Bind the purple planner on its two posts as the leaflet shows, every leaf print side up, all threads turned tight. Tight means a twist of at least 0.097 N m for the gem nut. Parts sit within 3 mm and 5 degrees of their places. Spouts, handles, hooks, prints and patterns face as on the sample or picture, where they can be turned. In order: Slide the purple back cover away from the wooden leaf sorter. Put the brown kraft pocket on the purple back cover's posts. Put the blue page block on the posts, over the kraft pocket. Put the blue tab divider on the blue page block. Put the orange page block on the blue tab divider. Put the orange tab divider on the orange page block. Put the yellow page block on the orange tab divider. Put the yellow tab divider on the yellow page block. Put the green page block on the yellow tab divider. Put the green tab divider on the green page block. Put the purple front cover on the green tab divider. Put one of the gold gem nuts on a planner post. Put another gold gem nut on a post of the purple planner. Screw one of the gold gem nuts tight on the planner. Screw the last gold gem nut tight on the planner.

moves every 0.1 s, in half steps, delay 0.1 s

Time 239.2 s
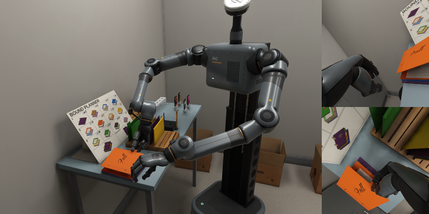C520 R455636479460541418508591541000t517543623i524555624m506553624r486543556e482555581 L468637431449586495583550525026t517474624i525432625m506432625r486432621e600592451

R500476502
R500486500
hold
R500500500
R500502500
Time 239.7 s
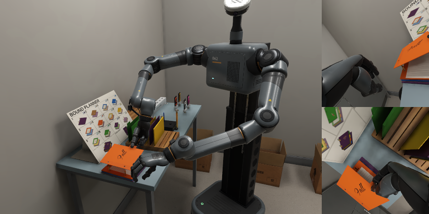C520 R455632479460541418508591541000t517543623i524555624m506553624r486543556e481552583 L468637431449586495583550525026t517474624i525432625m506432625r486432621e599592451

R500502500
hold
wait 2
R502504500
R502510502496500502500
R502518502494502503500
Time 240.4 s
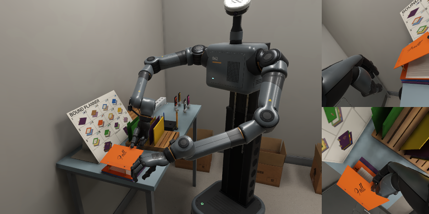C520 R455633479460541418508591541000t517543623i524555624m506553624r486543556e481552583 L468637431449586495583550525026t517474624i525432625m506432625r486432621e599592451

R502522502492502503500e502508502
R502524502492500503500e502508500
R504522502494500503500
R504518500496500502500
R502512500
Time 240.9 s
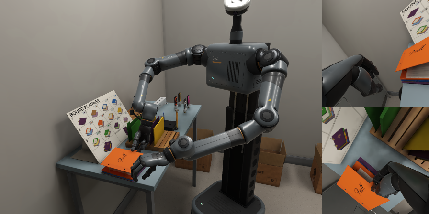C520 R455638479458535416506593535000t517543623i524555624m506553624r486543556e482555583 L468637431449586495583550525026t517474624i525432625m506432625r486432621e599592451

R498510500t507536479
R498510498504500498500
R498506496513500493500
R497498494519500490500 L500500498
R497498494517500492500
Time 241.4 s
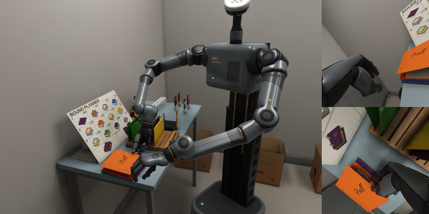C520 R455641479459537417508592538000t517543623i524555624m506553624r486543556e482556581 L468637431449586495583550525026t517474624i525432625m506432625r486432621e599592451

R498498496513500495500
R500500498
R500500500 L500498502
hold
hold
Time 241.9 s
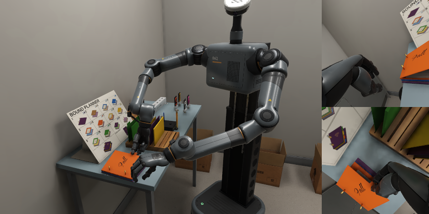C520 R455641478461547421512588546000t517543623i524555624m506553624r486543556e482556578 L468637431449586495583550525026t517474624i525432625m506432625r486432621e599592451

hold
Rt504520492i499488495m500490495
Rt500499500i500499500m500499500
Ri500501500m500501500
Rt500499500i500502500m500502500
Rt500499499i500502499m500502499
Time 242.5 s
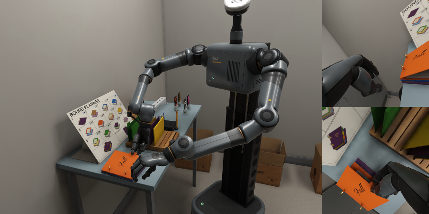C520 R455641478461547421512588546000t517540623i524556625m506555625r486543556e482556578 L468637431449586495583550525026t517474624i525432625m506432625r486432621e599592451

R500500500t500498500i500502500m500502500
Rt500492500i501506500m500506500r500498504
Rr500497506
Rr500497507
Rr500499506
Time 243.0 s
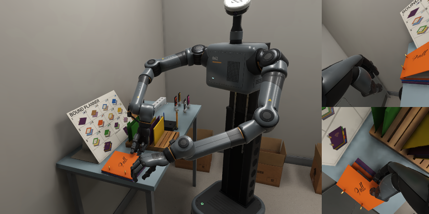C520 R455641478461547421512588546012t517533623i525563625m506561624r487541561e482556578 L468637431449586495583550525026t517474624i525432625m506432625r486432621e599592451

Rr500500504
hold
R500498500502500498500r500500501
R500498500508500497500r500500501
R502498502517500494500
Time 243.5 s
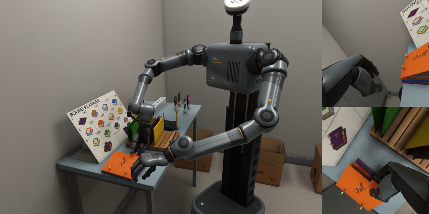C520 R455641479461548422512587548014t517532623i525563625m506562624r487540566e482556578 L468637431449586495583550525026t517474624i525432625m506432625r486432621e599592451

R502500504525500488500
R505500509530500485500
R507498513534500483500
R508490517534502483500
R510476521532504483500
